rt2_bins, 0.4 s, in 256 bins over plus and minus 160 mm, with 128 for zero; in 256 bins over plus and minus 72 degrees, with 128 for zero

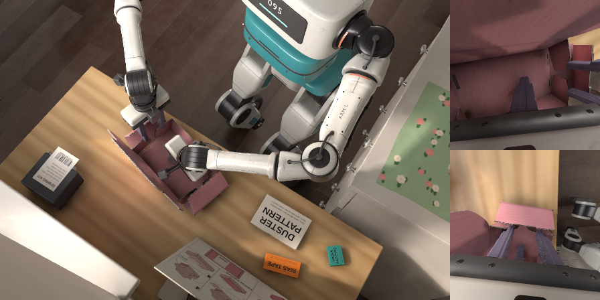R 517 -83 76, 0 3 -100, -100 0 0, 52. L 519 3 15, 0 -47 -88, 0 -88 47, 0. Base. Camera 786 477 1338, -28 -27 -92, -73 68 2

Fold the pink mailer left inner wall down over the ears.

0 128 129 120 136 128 128 161 128 128 128 128 128 128 255 128 128 128
